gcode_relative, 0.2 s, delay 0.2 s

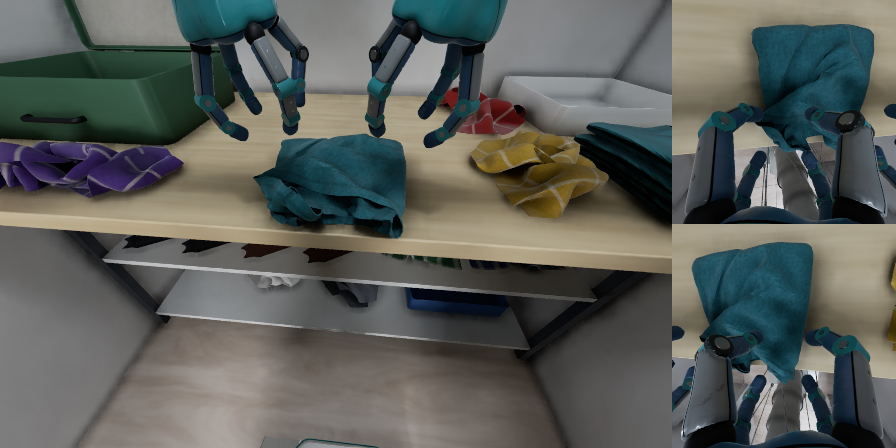R 438 -43 916, 18 16 -97, -69 -68 -24, 64, tips 0 -39 123, 39 0 123, 0 39 124, -39 0 123. L 439 107 915, 19 -16 -97, 68 -69 25, 64, tips 0 38 123, 38 0 123, 0 -39 123, -39 0 123. Base. Head 5 42. Camera 160 7 1003, 74 7 -67, 9 -100 0

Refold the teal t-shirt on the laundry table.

T1 G91 G1 X6.7 Y2.4 Z-2.4 A-1.0 B0.5 C0.0 S70.2
T1 M100 (thumb) 0.0 -3.4 0.0
T1 M100 (index) 3.3 0.0 0.0
T1 M100 (middle) 0.0 3.1 -0.1
T1 M100 (ring) -3.3 0.0 1.0
T2 G91 G1 X0.5 Y5.1 Z-3.5 A0.5 B0.6 C0.0 S43.4
T2 M100 (thumb) 0.0 -11.2 0.0
T2 M100 (index) -12.9 0.0 0.0
T2 M100 (middle) 0.0 12.3 0.0
T2 M100 (ring) 12.6 0.0 0.0
